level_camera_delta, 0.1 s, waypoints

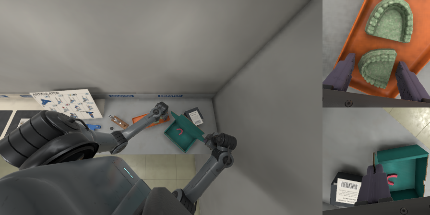R 302 767 45, -7 99 7, -68 0 -73, 2. L 9 932 266, 0 100 0, -61 0 79, 71. Base. Camera 952, 0 94 35, 100 0 0

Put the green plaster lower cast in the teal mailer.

R500499499500500500501 L499503500500500500497 B500500500
